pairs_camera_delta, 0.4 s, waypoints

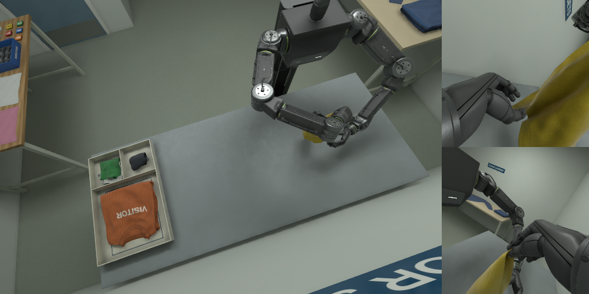R 515 -151 887, 22 -14 97, 79 -55 -26, 0, tips 10 35 106, 19 42 105, 3 44 107, -11 38 102, -23 40 92. L 586 -44 1078, -96 8 26, 5 -88 47, 24, tips 13 -21 104, 18 -58 106, 3 -58 105, -10 -58 102, -23 -59 92. Base. Camera 1187, -7 -35 -93

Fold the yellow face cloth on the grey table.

R: position x=+0 y=+0 z=+0 thumb thumb_x=+4 thumb_y=+18 thumb_z=-5 index index_x=-2 index_y=-8 index_z=-3 middle middle_x=+1 middle_y=-7 middle_z=-3 ring ring_x=+0 ring_y=+0 ring_z=+0 little little_x=+0 little_y=+0 little_z=+0 | L: position x=-1 y=+0 z=+1 rotation rx=+0.1 ry=+0.0 rz=-0.1 grip=-10 thumb thumb_x=+0 thumb_y=-5 thumb_z=+0 index index_x=+0 index_y=+5 index_z=-1 middle middle_x=+0 middle_y=+4 middle_z=+0 ring ring_x=+0 ring_y=+6 ring_z=+0 little little_x=+0 little_y=+5 little_z=+0 | base forward=+0 left=+0 turn_left=+0.0
